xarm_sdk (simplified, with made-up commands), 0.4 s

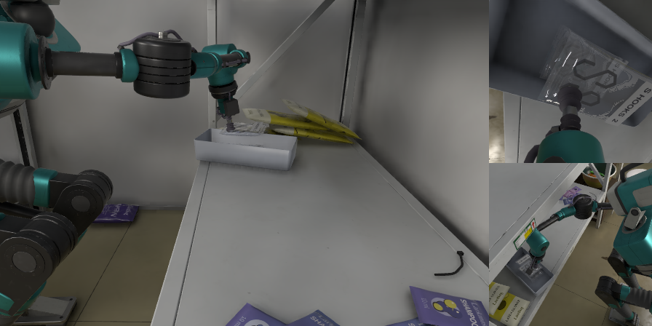R 534 222 511, 19 13 -97, 87 44 23, 0. Camera 550 -666 759, 2 93 -36, 100 -1 3
arm.set_servo_cartesian([534.4, 221.7, 511.0, 166.9, -2.0, 117.2])
arm.set_gripper_position(0)

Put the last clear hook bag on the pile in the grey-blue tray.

arm.set_servo_cartesian([534.4, 223.1, 502.9, 166.8, -2.1, 117.7])
